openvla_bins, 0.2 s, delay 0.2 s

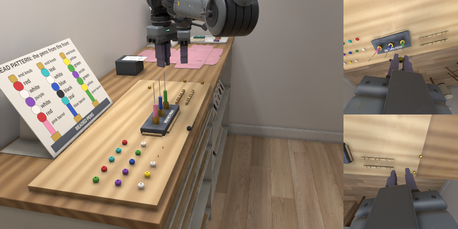R 51 -229 1317, 4 90 43, -1 -43 90, 26. L -28 -173 1058, 4 91 42, 64 -35 68, 15. Base. Camera 502, -4 -91 -42

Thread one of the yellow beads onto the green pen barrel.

128 128 128 128 128 128 70 128 128 128 128 128 128 30 128 128 128
